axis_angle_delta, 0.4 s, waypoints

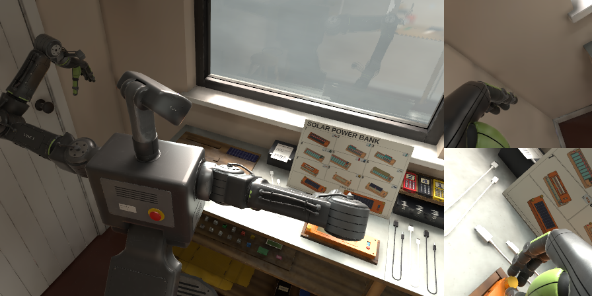R 288 -516 48, 2 1 -100, 98 18 2, 9, tips 15 36 124, 23 62 124, 6 58 125, -10 42 56, -22 42 51. L 400 445 395, 0 0 -100, -100 0 0, 96, tips 15 12 123, 21 -106 124, 4 -106 125, -13 -107 122, -28 -104 102. Base. Camera -596 -346 1006, 77 17 -62, 24 -97 3

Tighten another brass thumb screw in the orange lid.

right position: 0.0 0.1 0.1; rotation: 0.01 -0.01 -1.00 7.5; gripper: 0.0; thumb: 0.2 0.7 -0.2; index: 0.0 -0.2 -0.1; middle: 0.0 -0.2 -0.1; ring: 0.0 0.0 0.0; little: 0.0 0.0 0.0
left position: 0.0 0.0 0.0
